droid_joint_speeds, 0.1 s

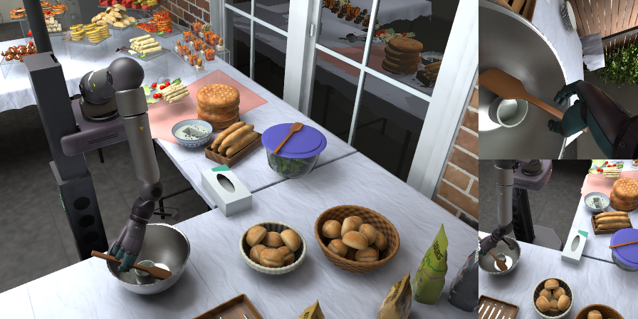R joints 86 63 -4 96 -91 37 107, -61 -494 115, -41 24 -88, -50 -87 0, 40, tips 15 19 124, 23 74 126, 6 74 125, -10 40 66, -22 39 60. Torso joints 796. Camera -225 -1435 1128, 43 70 -58, 85 -52 0

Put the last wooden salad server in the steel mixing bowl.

[-0.02, -0.13, 0.04, 0.02, 0.15, 0.05, -0.17, 0.58, 0.000, 0.000, 0.000, 0.000, 0.000, 0.000, 0.000, 0.000, 0.000, 0.000, 0.000, 0.000, 0.000, 0.000, 0.000, 0.001]
